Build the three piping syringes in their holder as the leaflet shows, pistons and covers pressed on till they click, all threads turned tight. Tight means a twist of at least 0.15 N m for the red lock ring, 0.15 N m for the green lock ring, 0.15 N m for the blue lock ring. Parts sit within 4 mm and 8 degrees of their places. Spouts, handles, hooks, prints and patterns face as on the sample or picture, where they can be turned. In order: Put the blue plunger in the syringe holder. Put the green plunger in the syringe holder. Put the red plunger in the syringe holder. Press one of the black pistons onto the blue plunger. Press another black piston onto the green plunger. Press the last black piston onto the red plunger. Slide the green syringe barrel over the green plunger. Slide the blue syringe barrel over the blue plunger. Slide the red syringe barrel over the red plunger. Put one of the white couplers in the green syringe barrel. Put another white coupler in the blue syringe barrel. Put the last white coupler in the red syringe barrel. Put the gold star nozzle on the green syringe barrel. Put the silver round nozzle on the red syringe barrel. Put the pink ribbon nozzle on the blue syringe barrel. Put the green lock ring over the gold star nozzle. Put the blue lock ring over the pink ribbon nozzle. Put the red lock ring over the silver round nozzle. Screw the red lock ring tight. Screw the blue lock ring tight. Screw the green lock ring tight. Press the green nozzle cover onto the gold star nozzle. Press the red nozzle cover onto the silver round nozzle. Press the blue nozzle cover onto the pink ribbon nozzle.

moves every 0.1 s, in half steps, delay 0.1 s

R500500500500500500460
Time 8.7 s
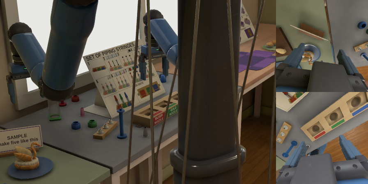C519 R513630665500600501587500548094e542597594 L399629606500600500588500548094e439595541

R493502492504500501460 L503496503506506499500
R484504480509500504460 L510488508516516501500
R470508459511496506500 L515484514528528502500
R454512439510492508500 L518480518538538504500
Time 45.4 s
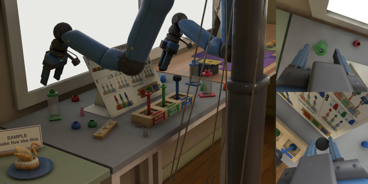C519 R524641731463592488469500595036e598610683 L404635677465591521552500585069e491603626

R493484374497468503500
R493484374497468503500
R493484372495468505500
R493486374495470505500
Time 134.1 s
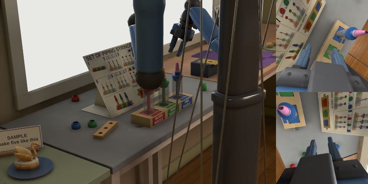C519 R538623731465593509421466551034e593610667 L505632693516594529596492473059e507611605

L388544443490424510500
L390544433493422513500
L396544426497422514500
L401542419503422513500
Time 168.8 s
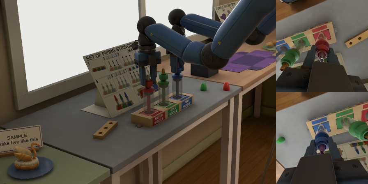C519 R539636701500600500423500436035e613590674 L506636659500600500404500471035e563595606

R500504500500612500500 L500504500500612500500
R500504500500612500500 L500504500500612498500
R500504500500612500500 L500504500500612500500
R500504500500612500500 L500504500500612500500
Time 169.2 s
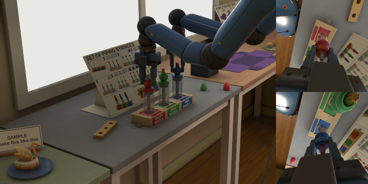C519 R539636701499600500401499515035e613590674 L506636659500600500415500553035e563595605

R500504500500612500500 L500504500500612500500
R500504500500612500500 L500504500500612500500
R502504502498612498500 L500504500498612500500
R502504502498612498500 L500504500498612500500
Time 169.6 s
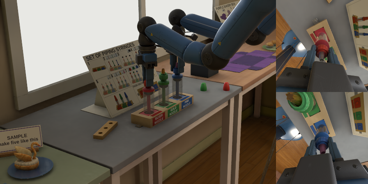C519 R539636701499600500446499584035e613590674 L506636659500600500484500599035e563595605

R502504500500612498500 L500504500500612500500
R502504498500612498500 L500504498500610500500
R502504500500612498500 L500504498500610500500
R502504500500612498500 L500504500500612500500
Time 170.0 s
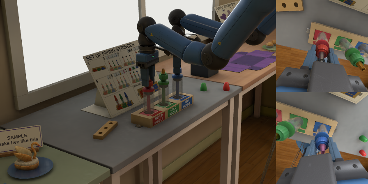C519 R539636701499600500528500596035e613590674 L506636659500600500563500578035e563595605

R502504498500612498500 L500504500500612500500
R500504498500612498500 L500504498500612500500
R500504500498612498500 L500504498500612502500
R502504500498612500500 L500504500500612500500
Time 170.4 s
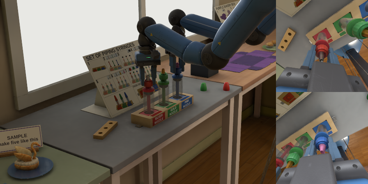C519 R539636701500600501595500533035e613590674 L506636659500600500600500493035e563595605

R502504498500612500500 L500504500500612500500
R500504498500612498500 L500504500500612500500
R500504498498612498500 L500504500500612500500
R500504498498612500500 L500504500500612500500
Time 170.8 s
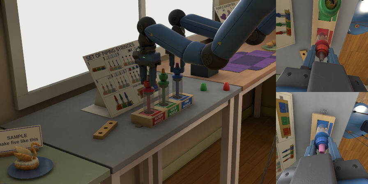C519 R539636701500600501587500450035e613590674 L506636659500600500560500420035e563595606

R500504498498610500500 L500504500502612500500
R500504498498610500500 L500504500502612500500
R500504498500612500500 L500504500500612500500
R500504498500604500500 L500504500500604500500
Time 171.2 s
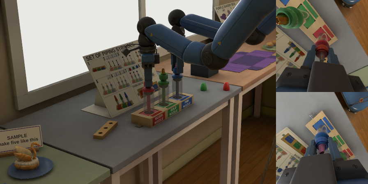C519 R539636701500600500531500405035e613590674 L506636659500600500490500400035e563595605

R500504500498564500500 L500504500500564500500
R500504500498524500500 L500504500500524500500
hold
hold
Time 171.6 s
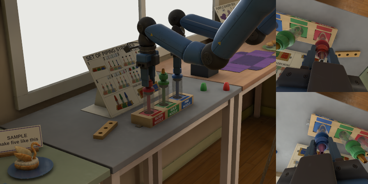C519 R539636701500600500481500402035e613590674 L506636659500600500444500417035e563595606

L500500500
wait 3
R500504500500498500510 L500500502500500500510
hold
hold
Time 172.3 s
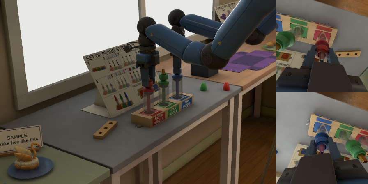C519 R539636701500600500481500402035e613590674 L506636659500600500443500418035e563595606

hold
hold
hold
R500500498500498500500 L500500498500496500500
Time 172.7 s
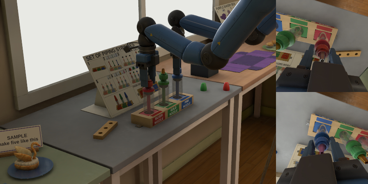C519 R539637701500600500481500402045e613590674 L506636659500600500443500418045e563595606

R500500498500462500500 L500500498500460500500
R500498500500416500500 L500502498502416500500
R500498500500394500500 L500502500502394500500
R500500500498390502500 L500502500500390500500
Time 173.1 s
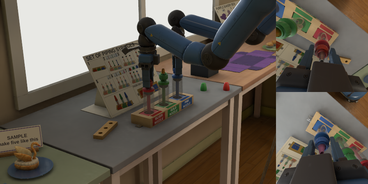C519 R539637701500600500533500405045e613590674 L506637659500600501493501400045e563595605

R500500500498390500500 L500500500500390498500
R500500500500388500500 L500498500500390500500
R500498498500388502500 L500498500500388500500
R500498498500390502500 L500498500500388500500
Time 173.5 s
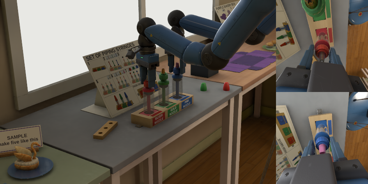C519 R539637701500600500593500462045e613590674 L506637659500600501570501429045e563595605

R500500500500390500500 L500500498500388500500
R500500500500388500500 L500500498500390500500
R500498500500388500500 L500500500500390498500
R502498500500390500500 L500498500500388498500
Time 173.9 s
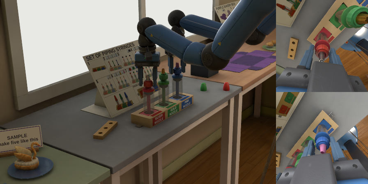C519 R539637701500600500590500545045e613590674 L506637659500600501600500505045e563595605

R500500500500390500500 L502498500500388500500
R500500500500388500500 L502498500500390500500
R500498500500388500500 L500500500500390500500
R502498500500388500500 L500500498500388500500
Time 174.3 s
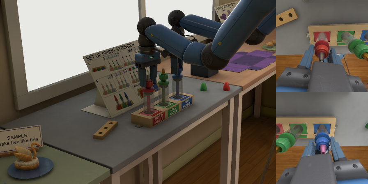C519 R539637701500600500536500593045e613590674 L506636659500600500570500572045e563595605

R500500500500388502500 L500498498500388500500
R500500498500390502500 L500498500500390500500
R500500498500390500500 L500500500500390500500
R500500500500388500500 L502500500500388500500
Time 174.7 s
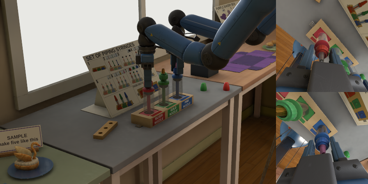C519 R539637701499600500444500583045e613590674 L506637659500600500482500598045e563595605

R500498500500388500500 L500498500500388500500
R502498500500390500500 L500498500500390500500
R502500500500390500500 L500498500500388500500
R500500500500388500500 L500498500500388500500
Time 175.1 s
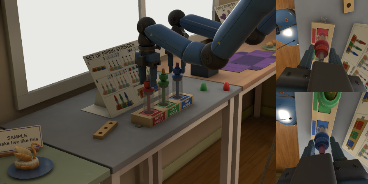C519 R539637701500600500401500513045e613590674 L506636659500600499414500551045e563594606

R500498500500388502500 L500498500500388500500
R500498498500388502500 L500500498502390500500
R502500498500388500500 L502500498502390500500
R500500500500392500460 L502498500500392500460
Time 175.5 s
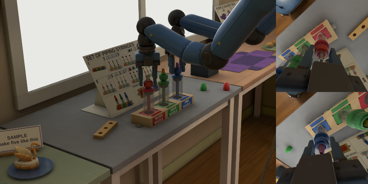C519 R539637701500600500419499442045e613590674 L506636659500600500402500479045e563595605

R500498500500428500460 L500498500500426500460
R500498500500472500460 L500500500500472500460
R500500500500494502460
hold
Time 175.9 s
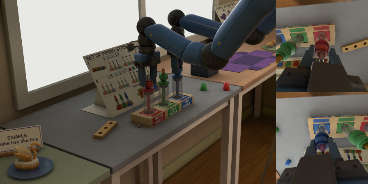C519 R539636701500600500451500413034e613590674 L506636659500600500420500440037e563595605

R500500500500502500500 L500498500500500500490
R500500500500504500500 L500498500500502500490
R500500498500538500500 L500500500500538500490
R500500498500584500500 L500500500500584500500
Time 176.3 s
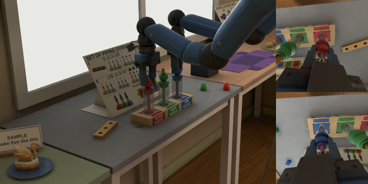C519 R539637701500600500447500415034e613590674 L506636659500600500418500443035e563595605

R500500500500606500500 L500500500500606500500
R500500500500608500500 L500500500500608500500
R500500500500586500500 L500500500500586500500
R500500500500556500500 L500500500500556500500
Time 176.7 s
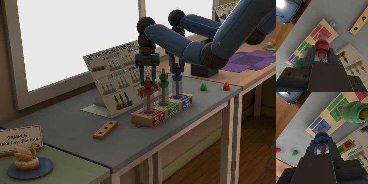C519 R539637701499600500403499476034e613590674 L506636659500600500401500516035e563595606

R500500500500540500500 L500500500500540500500
R500500500500536500500 L500500500500536500500
R500500500500536500500 L500500498500536500500
R500500500500540500500 L500500498500538500500
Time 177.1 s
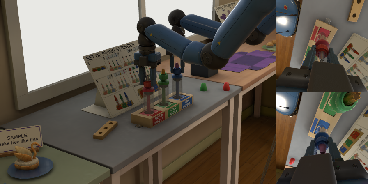C519 R539637701499600500401499511034e613590674 L506636659500600499413500550035e563595606

R500500498500562498500 L500500500500562500500
R500500498500592498500 L500500500500592500500
R500502500500606500500 L500500500500608500500
R500502500500610500500 L500500500500610500500
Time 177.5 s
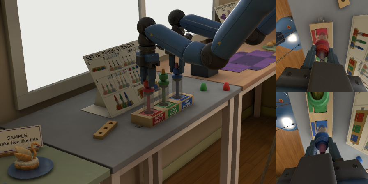C519 R539637701499600500426499568034e613590674 L506636659500600500459500591035e563595605

R500502500500612500500 L500500500500610500500
R500502500500610500500 L498500500500610500500
R500502500498586500500 L498500500500586500500
R500500500498556500500 L500500500500556500500
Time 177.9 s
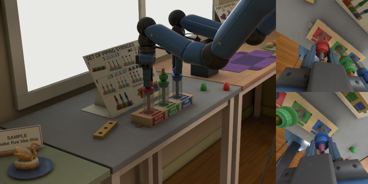C519 R539637701499600500494500600034e613590674 L506637659500600500534500594035e563595605

R500500500500540500500 L500500500500542500500
R500500498500536500500 L500500500502538500500
R500500498500536500500 L500500500502536502500
R500500500500538500500 L500500500500538502500
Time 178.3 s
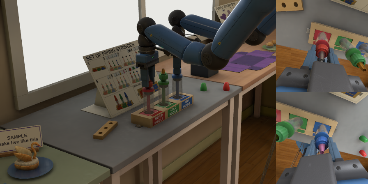C519 R539637701499600501521500598034e613591674 L506637659500600500558500581035e563595605

R500500500498562500500 L500500500500562500500
R500500500498592500500 L500500500500592500500
R500502500500608500500 L500500500500606500500
R500502498500612500500 L500500500500610500500
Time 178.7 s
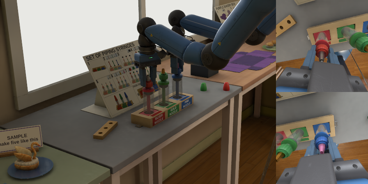C519 R539637701500600501577500564034e613590674 L506637659500600500596500529035e563595605

R500502500500610500500 L500500500500612500500
R500502500498610500500 L500500502500612500500
R500502500498612500500 L500500502500610500500
R500502500500610500500 L500500500502610500500
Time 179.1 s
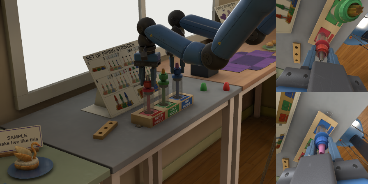C519 R539637701500600500599500485034e613590674 L506637659500600500585500447035e563595605

R500502500500586500500 L500500500502586500500
R500502500500556500500 L500500500500556500500
R500500500500542500500 L500500502500540500500
R500500500500538500500 L500500500500536500500
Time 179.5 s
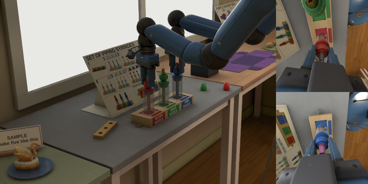C519 R539637701500600500579500439034e613590674 L506637659501600500549500413035e563595605

R500500500500536500500 L500500500502536500500
R500500500500538500500 L500500500502540500500
R500502500500562500500 L500500500500562500500
R500502500500592500500 L500500500500592500500
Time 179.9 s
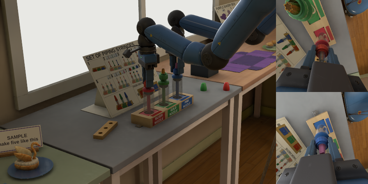C519 R539637701500600500559500419034e613590674 L506637659500600500522500402035e563595605

R500502500500606500500 L500500500500608500500
R500502500500606500500 L500500500500608500500
R500502500500574500500 L500500500500572500500
L500500500500528500500
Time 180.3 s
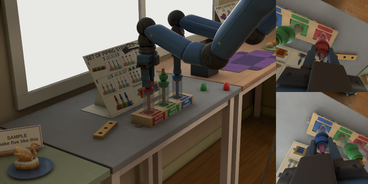C519 R539637701500600500487500401034e613590674 L506637659500600500449500414035e563595605

R500500498500506500500
hold
hold
R500500500500498500510 L500500500500500500510
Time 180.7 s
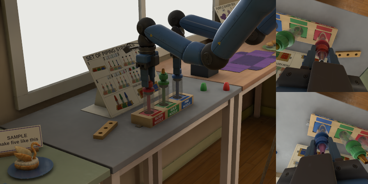C519 R539637701500600500481500402034e613590674 L506637659500600500444500417035e563595605

hold
hold
hold
hold
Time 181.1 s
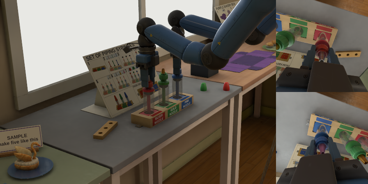C519 R539637701500600500481500402040e613590674 L506637659500600500444500417043e563595605

R500500500
R500500500500498500500 L500498500500496500500
R500500500500462500500 L500498500500460500500
R500498500500416502500 L500500500500414500500
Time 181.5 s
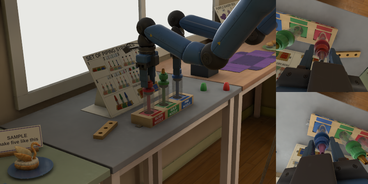C519 R539637701500600500486500401044e613590674 L506637659500600500448500414045e563595605

R500498498500394502500 L500500498500392500500
R502500500500388500500 L502500498500388500500
R502500500500388500500 L502498500500386500500
R500500500500388500500 L500498500500384500500
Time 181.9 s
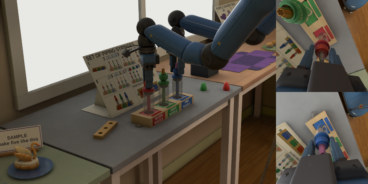C519 R539637701500600500561500421044e613590674 L506637659501600500526500404045e563595605

R500500500500388500500 L500500500500384500500
R500500500500388500500 L500500500500386500500
R500500500500388500500 L500500500500386500500
R500500498500388500500 L500500500500386500500
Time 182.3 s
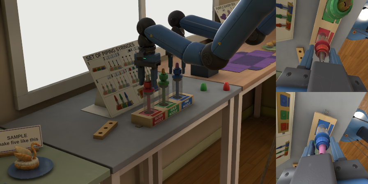C519 R539637701500600500600500494044e613590674 L506637659500600501591500459045e563595605

R500500498500386500500 L500500500500386500500
R500498500500388500500 L502498500500386500500
R500498500500388500500 L502498500500386500500
R500500500500388500500 L500500498500386500500
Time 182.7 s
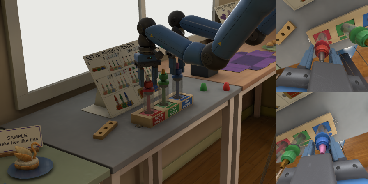C519 R539637701500600501561500579044e613590674 L506637659500600500585500553045e563595605

R502500500500388500500 L500500498500386500500
R502500500500388500500 L500500500500384500500
R500500500500388500500 L500498500500386500500
R500500500500388500500 L500498500500386500500
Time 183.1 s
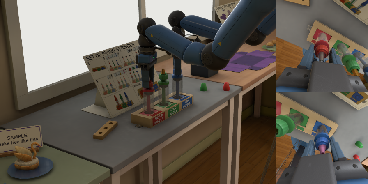C519 R539638701499600500491499600044e613591674 L506637659499600500524500597045e563595605

R500498500500388500500 L500500500500386500500
R500498498500386500500 L500500500500386500500
R500500498500386500500 L500498500500386500500
R500500500500388500500 L500498498500388500500
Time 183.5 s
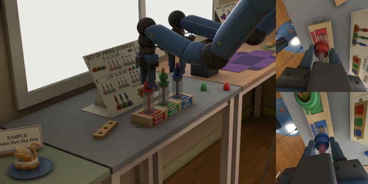C519 R539637701499600500418499558044e613590674 L506637659500600499442500581045e563595606

R500500500500388500500 L500500498502424500500
R500500500500388500500 L502500500502470500500
R500500500500388500500
R500498500500390500460 L500498500500500500460
